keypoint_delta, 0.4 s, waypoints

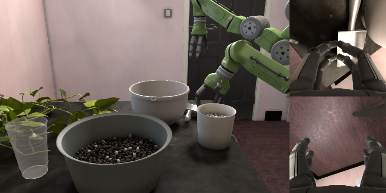R 275 237 1394, 0 100 0, -46 0 -89, 126, tips 18 -74 147, 18 74 147, -18 74 147, -18 -74 147. L 212 382 985, -48 87 12, -83 -49 24, 0, tips 18 5 146, 18 -6 145, -18 -6 145, -18 5 145. Camera 1318, -1 32 95, 100 2 0

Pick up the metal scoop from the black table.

R500500500 L498491503519513488521510489t500476484i500534476m500534476r500468477
